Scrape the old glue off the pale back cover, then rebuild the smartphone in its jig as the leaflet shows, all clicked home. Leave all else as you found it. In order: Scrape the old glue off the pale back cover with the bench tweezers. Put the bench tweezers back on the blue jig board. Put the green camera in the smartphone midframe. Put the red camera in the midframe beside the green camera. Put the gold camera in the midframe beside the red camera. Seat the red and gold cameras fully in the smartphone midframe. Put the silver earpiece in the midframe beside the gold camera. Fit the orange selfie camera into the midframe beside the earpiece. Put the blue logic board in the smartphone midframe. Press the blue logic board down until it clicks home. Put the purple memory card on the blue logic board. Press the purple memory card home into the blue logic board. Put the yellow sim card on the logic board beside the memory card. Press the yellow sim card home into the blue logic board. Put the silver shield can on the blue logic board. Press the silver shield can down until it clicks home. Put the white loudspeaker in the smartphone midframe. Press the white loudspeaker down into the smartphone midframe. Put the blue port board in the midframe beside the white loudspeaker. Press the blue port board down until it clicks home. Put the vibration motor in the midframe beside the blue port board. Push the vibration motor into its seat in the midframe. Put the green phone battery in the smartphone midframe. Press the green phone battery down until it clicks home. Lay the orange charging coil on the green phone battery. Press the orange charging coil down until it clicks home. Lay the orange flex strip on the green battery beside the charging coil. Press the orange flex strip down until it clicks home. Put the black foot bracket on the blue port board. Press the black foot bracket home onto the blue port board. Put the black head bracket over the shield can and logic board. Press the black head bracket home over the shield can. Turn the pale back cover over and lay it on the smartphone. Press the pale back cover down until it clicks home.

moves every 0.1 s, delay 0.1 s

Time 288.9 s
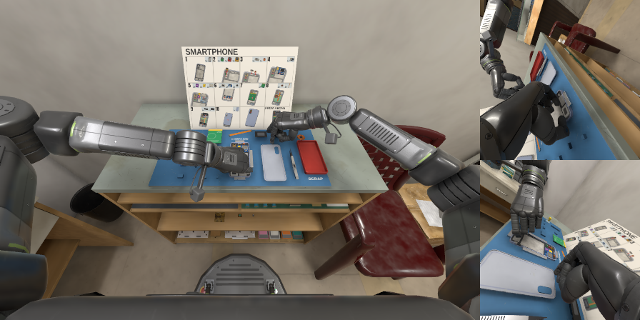C552 R528609354467594509409466524000t521545580i517548624m506544575r490540566l477539560e613577285 L494620329495591542400495500012t517472607i518434608m507456575r490460566l479461559e399551302 E500550

L499503499
hold
hold
Lt500497500i500503500
Lt500495500i500505500
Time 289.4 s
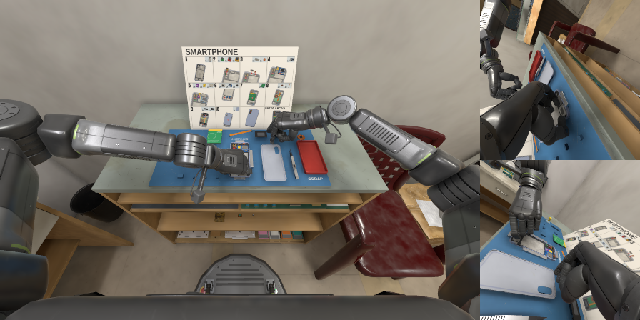C552 R528609354467594509409466524000t521545580i517548624m506544575r490540566l477539560e613577285 L494622329495591542400495500012t517472606i518434608m507456575r490460566l479461559e399552302 E500550

hold
Lt501497500i501505500
L500499499i500501499
Lt501499500
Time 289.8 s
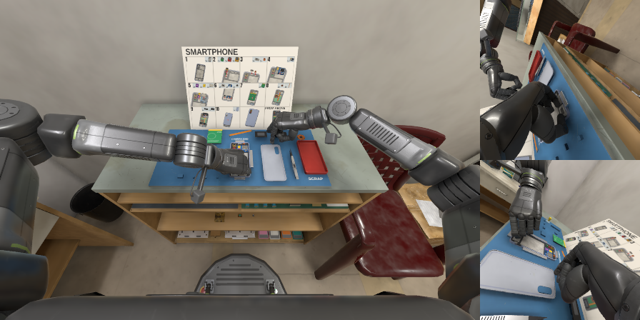C552 R528609354467594509409466524000t521545580i517548624m506544575r490540566l477539560e613577285 L494622329495591542400495500005t517468606i518438608m507456575r490460566l479461559e399552302 E500550

Lt500498500
Lt500497500
Lt500497500
Lt500497500
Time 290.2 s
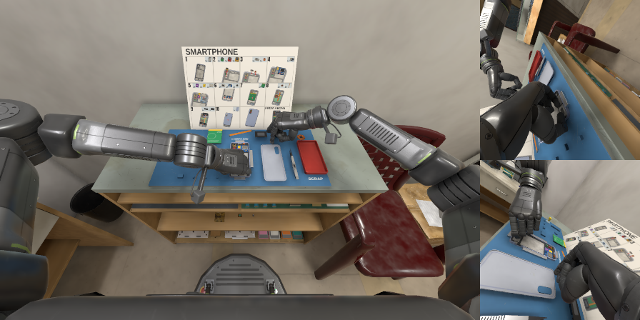C552 R528609354467594509409466524000t521545580i517548624m506544575r490540566l477539560e613577285 L494622329495591542400495500003t517465606i518438608m507456575r490460566l479461559e399552302 E500550

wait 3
Lt500499500
hold
hold
Lt500499500
hold
hold
Lt500503500
Lt500501499i500502499m500500498r500500498l500500499
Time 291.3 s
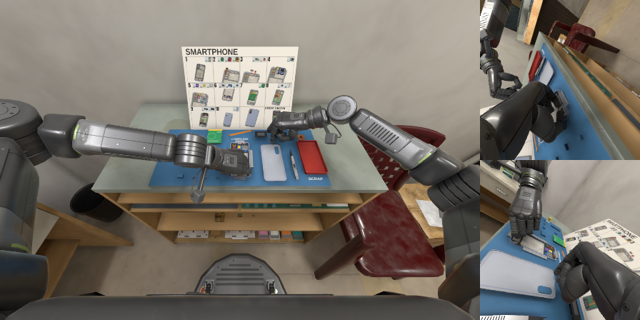C552 R528609354467594509409466524000t521545580i517548624m506544575r490540566l477539560e613577285 L494622329495591542400495500000t517462606i518438607m507456575r490460566l479461559e399552302 E500550

Lm500500497r500500497l500500497
hold
Lm500500497r500500497
Lm500500497l500499498
Lm500500497r499499498
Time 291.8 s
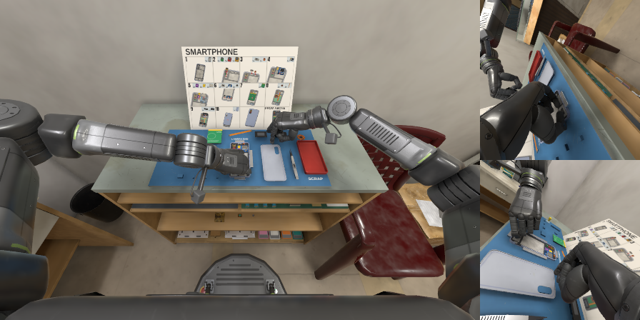C552 R528609354467594509409466524000t521545580i517548624m506544575r490540566l477539560e613577285 L494622329495591542400495500000t517463605i518439607m507456570r490460562l479461556e399552302 E500550

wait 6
Lt500502501i500501500m500500501r500500501l501500501
L499498499t501504501i500499500m499500504r500501503l500500502
Lt501506501i500498500m499500505r500501505l500500503
Lt500505501m500501504r500501503l500500502
Lm500500502r500500502
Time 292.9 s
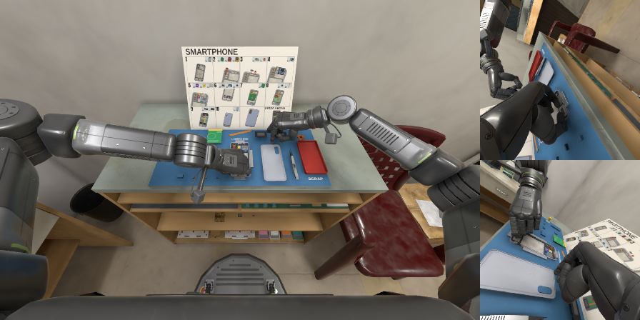C552 R528609354467594509409466524000t521545580i517548624m506544575r490540566l477539560e613577285 L494622329495591542400495500004t518466606i518438607m506456572r490460564l478460557e399552302 E500550

Lt499504500i499498500m500500501l500501501
L500498499t500503500
L500496499
L500493499i500499500l501500501
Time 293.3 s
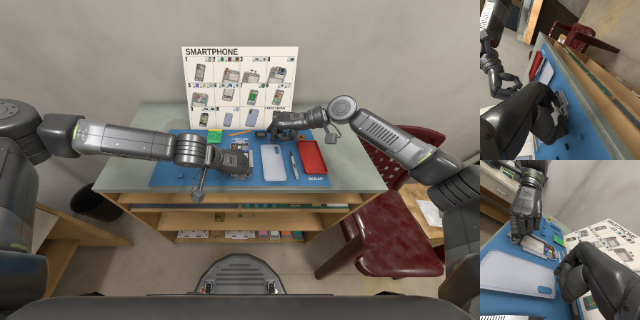C552 R528609354467594509409466524000t521545580i517548624m506544575r490540566l477539560e613577285 L494622329495591542400495500010t517471606i518435607m506457574r490460566l478461559e399552302 E500550

L499490499
L499492499
hold
hold
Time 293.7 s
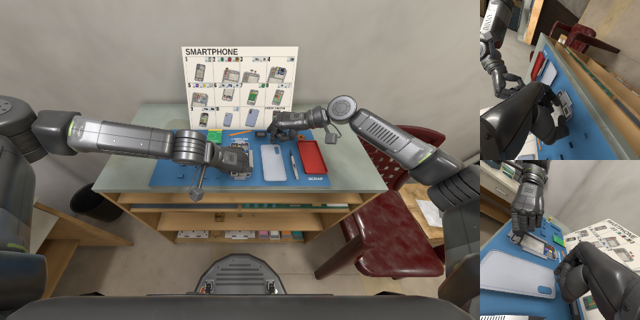C552 R528609354467594509409466524000t521545580i517548624m506544575r490540566l477539560e613577285 L494619329495591542400495500011t518471606i518434607m506457574r490460566l479461559e398550302 E500550

L500499500
hold
hold
hold
L493491501498500499500t499504500i499496500
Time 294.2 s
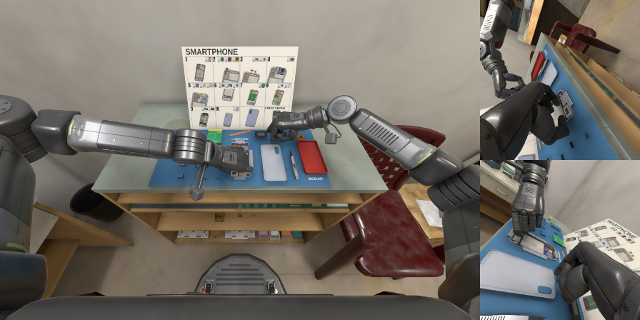C552 R528609354467594509409466524000t521545580i517548624m506544575r490540566l477539560e613577285 L494619329495591542400495500011t518471606i518434607m506457574r490460566l479461560e398550302 E500550

L484486503496499499500
L467487508492498499500
L453495511487497498500i500499500
L445497515485497497500
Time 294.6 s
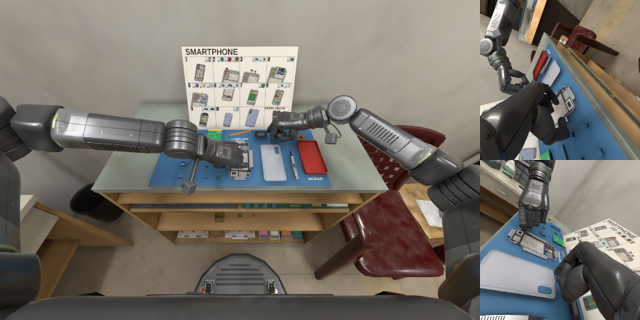C552 R528609354467594509409466524000t521545580i517548624m506544575r490540566l477539560e613577285 L488615331496593537400496499016t517475606i517431608m506457574r490460566l479461560e394545298 E500550

L443498515485497497500
L445498514485497497500
L445499513485497497500
L449500513485498497500
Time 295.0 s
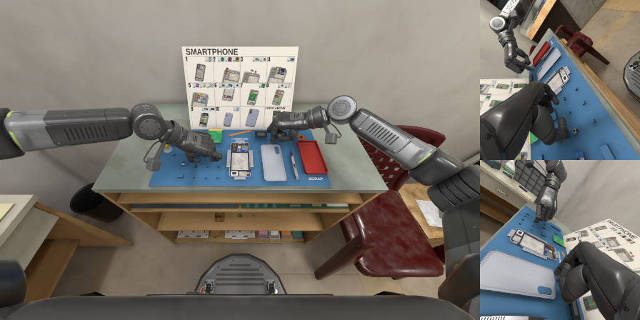C552 R528609354467594509409466524000t521545580i517548624m506544575r490540566l477539560e613577285 L467615336498598518400499495017t517475606i517431608m506457574r490460566l479461560e382546287 E500550

L456502511487498497500e493508492
L472508507492499498500
L487512502497499500500
L497510499499500501500
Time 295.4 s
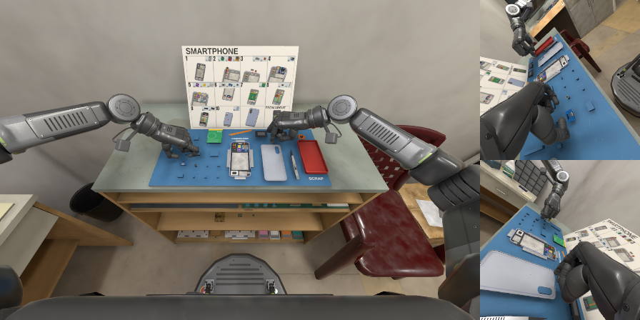C552 R528609354467594509409466524000t521545580i517548624m506544575r490540566l477539560e613577285 L450616340503600501400503492017t517475606i517431608m506457574r490460566l479461560e378550282 E500550

L500504499
hold
hold
hold
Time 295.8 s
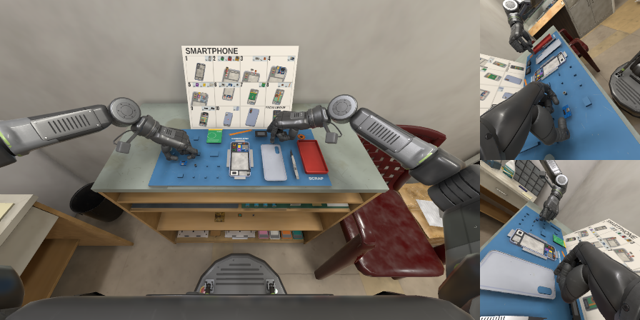C552 R528609354467594509409466524000t521545580i517548624m506544575r490540566l477539560e613576285 L449619340502600500400502492017t517475606i517431608m506457574r490460566l479461560e378551283 E500550

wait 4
L502499499
hold
hold
hold
L501502496
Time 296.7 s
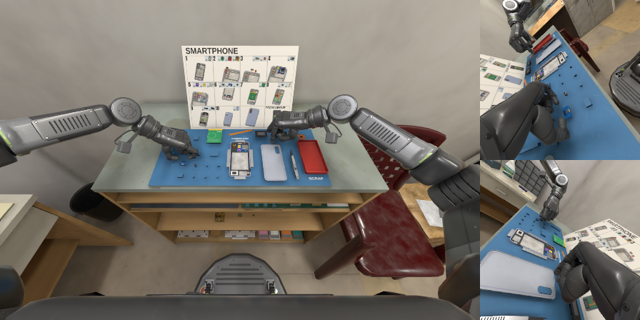C552 R528609354467594509409466524000t521545580i517548624m506544575r490540566l477539560e613576285 L449619340502600500400502492017t517475606i517431608m506457574r490460566l479461560e378551283 E500550

L502504493
L502507493
L501506496
L500504498
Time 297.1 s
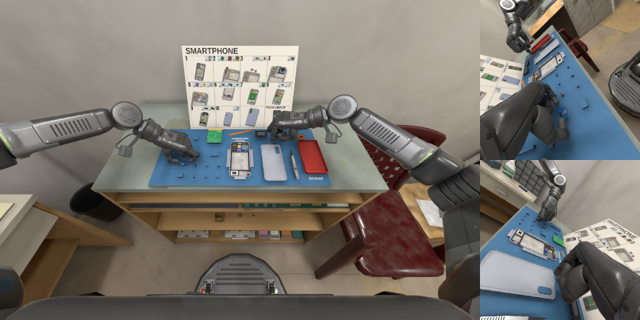C552 R528609354467594509409466524000t521545580i517548624m506544575r490540566l477539560e613577285 L450621338502600500400502492017t517475606i517431608m506457574r490460566l479461560e378552283 E500550

hold
hold
Lt501495500i501505500
hold
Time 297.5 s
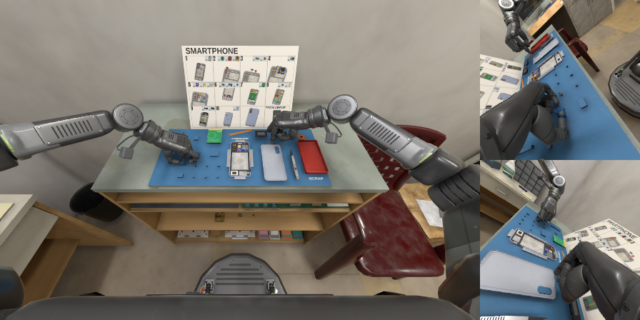C552 R528609354467594509409466524000t521545580i517548624m506544575r490540566l477539560e613576285 L450622338502600500400502492017t517475606i517431608m506457574r490460566l479461560e378552282 E500550

Lt501500500i500505500
Lt500501500i500505500
Li500505500
Li501505500
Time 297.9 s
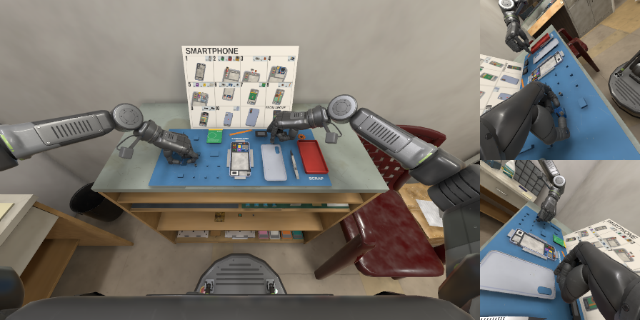C552 R528609354467594509409466524000t521545580i517548624m506544575r490540566l477539560e613576285 L450622338502600500400502492013t517475607i518437608m506457574r490460566l479461560e378552282 E500550

Li501505500
Li501505500
Li500505500
Li500505500
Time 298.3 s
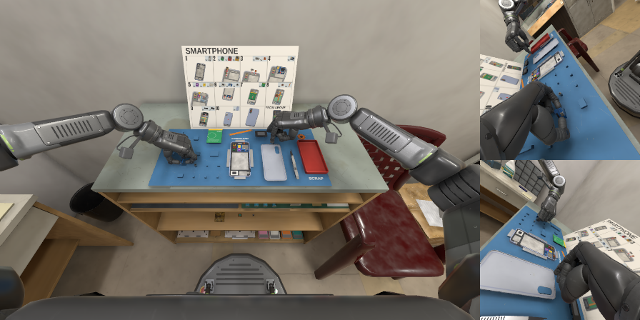C552 R528609354467594509409466524000t521545580i517548624m506544575r490540566l477539560e613576285 L450622338502600500400502492010t517475607i519443608m506457574r490460566l479461560e378552282 E500550

Lt500497499i500501499
Lt500496499i500502498m500500497r500500497l500500498
hold
Li500501499m500500497r500500497l501500497
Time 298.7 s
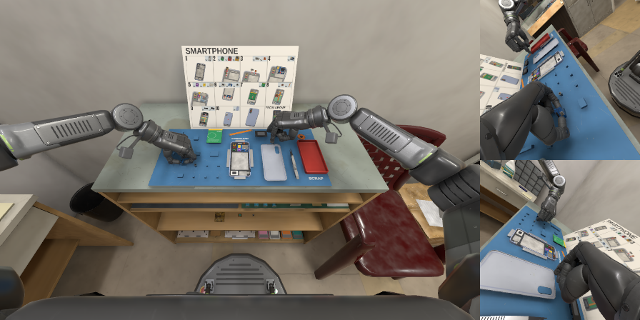C552 R528609354467594509409466524000t521545580i517548624m506544575r490540566l477539560e613577285 L450622338502600500400502492007t517473606i519445607m506457572r490460565l479461559e378552282 E500550

Lm500500497r500500497l501500498
Lt500499499m500500497r500500497l501500498
Lm500500497l500500498
Lm500500498r500499498l500499498
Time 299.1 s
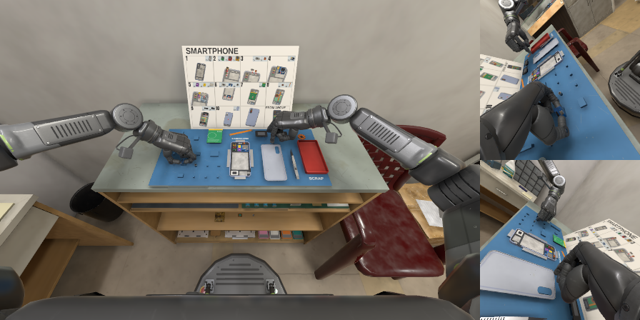C552 R528609354467594509409466524000t521545580i517548624m506544575r490540566l477539560e613577285 L450622338502600500400502492006t517472606i519445606m506457569r490460561l479461556e378552282 E500550

Lt500498500i500502500m500499498
Ll500499499
Lr500499499
hold
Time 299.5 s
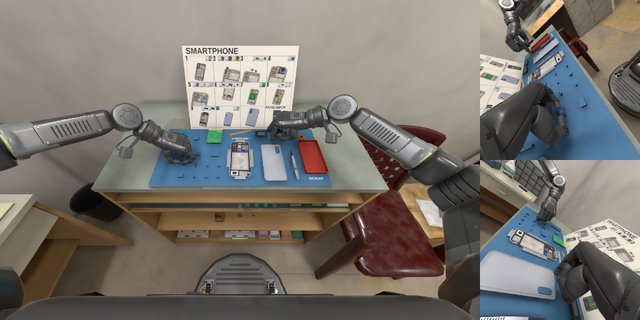C552 R528609354467594509409466524000t521545580i517548624m506544575r490540566l477539560e613577285 L450622338502600500400502492005t517471606i519446607m506456566r490459560l478459554e378552282 E500550

hold
L501499499
hold
hold
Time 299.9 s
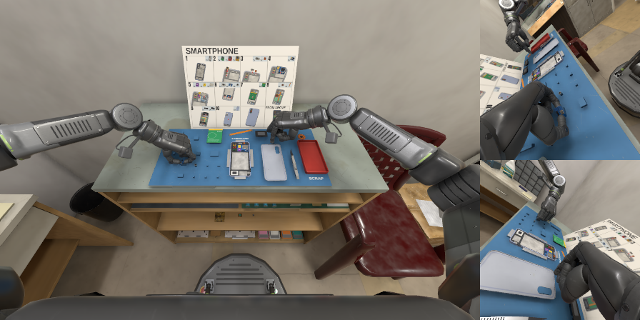C552 R528609354467594509409466524000t521545580i517548624m506544575r490540566l477539560e613577285 L449621338502600500400502492004t517471606i519447607m506456566r490459559l478459554e378552282 E500550

Lt500497499i500502500
L501499499
hold
hold
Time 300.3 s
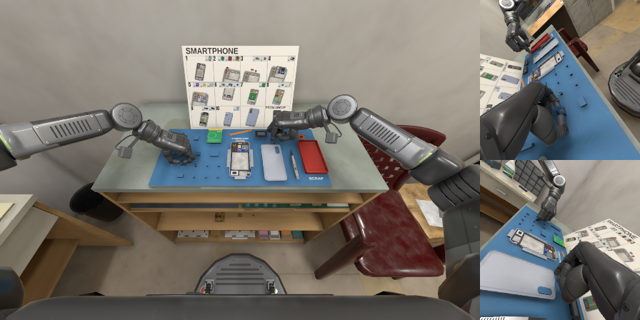C552 R528609354467594509409466524000t521545580i517548624m506544575r490540566l477539560e613577285 L449621338502600500400502492003t517469606i519448607m506456566r490459559l478459554e378552282 E500550

L502499499
Lt500499499
L503499499t500499500i500501500
L504500499t500501500i500499500
Lt500502500i500498500
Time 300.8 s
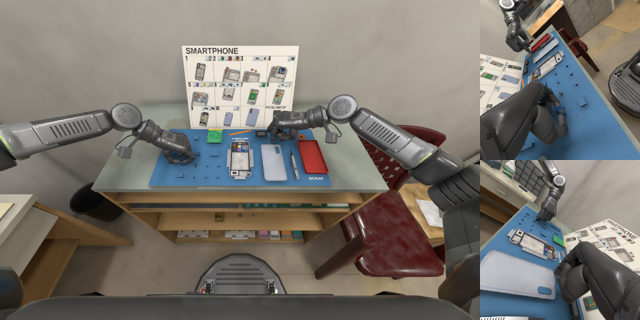C552 R528609354467594509409466524000t521545580i517548624m506544575r490540566l477539560e613577285 L449621338502600500400502492002t517469606i519448607m506456566r490459559l478459554e377552282 E500550

Lt500503500i500497499
Lt500503501i500497500
Lt499506500i499492500m500500502r500500501l500500501
Lt499510500i498486500r500500503l500502503
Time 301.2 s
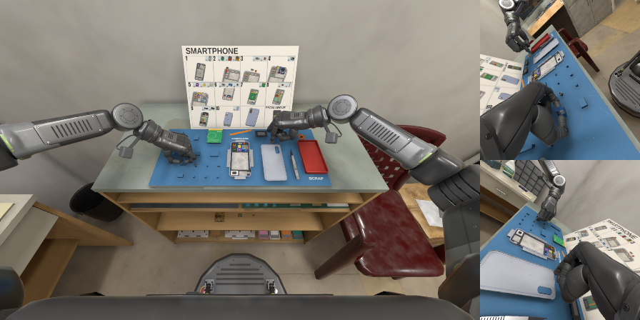C552 R528609354467594509409466524000t521545580i517548624m506544575r490540566l477539560e613577285 L450621338502600500400502492007t517472606i519445607m506456566r490459559l478459554e378552283 E500550

Lt499510500i498488500m500500505r500500504
Lt500504500m500500505l501501504
L500498499t500499500m500501505r500500502l501500502
L501495501t500496500r500500502l501500502
